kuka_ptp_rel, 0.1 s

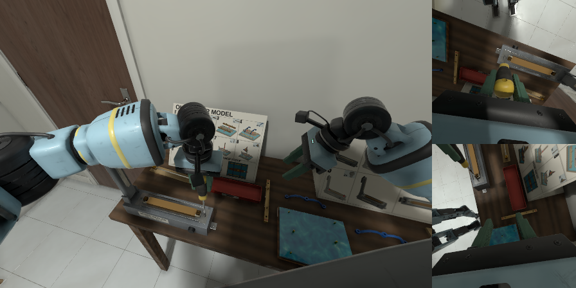R joints 42 59 -18 125 -95 92 -15, 391 -275 271, 22 41 -89, 89 -46 0, 50. L joints 96 9 -87 94 -93 92 -116, 403 -29 233, -1 -1 -100, 34 94 -1, 33. Torso joints 509. Base. Head -10 41. Camera 108 -15 642, 74 -14 -66, -18 -98 0

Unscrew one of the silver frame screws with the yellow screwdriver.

L: PTP_REL {A1 0.12, A2 0.12, A3 -0.31, A4 0.58, A5 -0.32, A6 -0.27, A7 -9.25}
L: GRIP(0.0)
